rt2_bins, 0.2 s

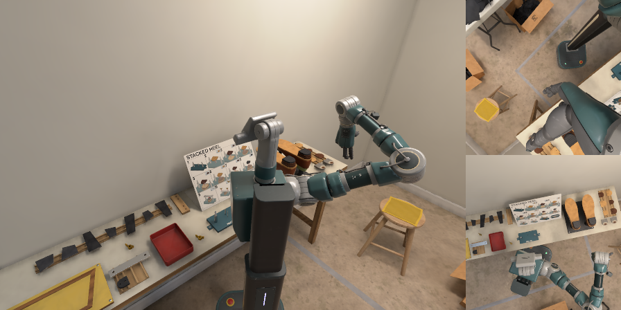R 293 -455 369, 49 -61 -62, -53 36 -77, 96, tips 15 -12 123, 23 106 124, 6 106 125, -10 40 66, -21 39 60. Base. Camera -667 166 937, 84 -6 -53, -7 -100 1

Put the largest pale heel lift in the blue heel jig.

0 128 127 128 128 128 128 0 128 128 128 128 128 128 128 128 128 128 128 128 128 128 128 124 115 136
